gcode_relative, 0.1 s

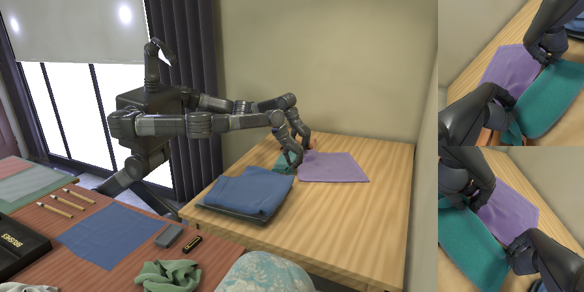R 672 76 814, -16 -4 -99, 96 24 -17, 0, tips 16 47 121, 21 60 127, 3 57 125, -12 50 121, -28 52 109. L 667 235 822, -16 5 -99, -94 28 16, 3, tips 18 -43 122, 23 -61 126, 4 -60 125, -13 -53 122, -27 -55 109. Base. Camera 930 -1066 1413, -42 82 -40, 90 43 -7

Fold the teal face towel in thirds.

T1 G91 G1 X0.5 Y0.0 Z0.1 A0.0 B-0.4 C0.0 S0.0
T2 G91 G1 X0.7 Y-0.1 Z-0.2 A0.0 B-0.5 C0.0 S0.0
